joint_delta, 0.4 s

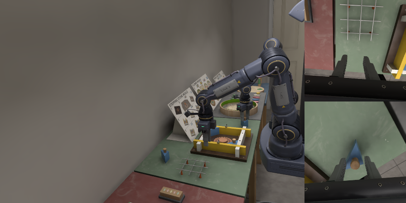R joints 31 15 17 135 -46 34 58, 297 -283 885, 0 0 -100, -55 -84 0, 42. L joints -1 10 -14 106 -19 62 -3, 391 330 1016, 0 0 -100, 0 -100 0, 36. Torso joints 524. Base. Camera 100 1275 1564, 49 -82 -30, -87 -48 -13

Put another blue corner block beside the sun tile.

R500499500500502502499458 B500500500
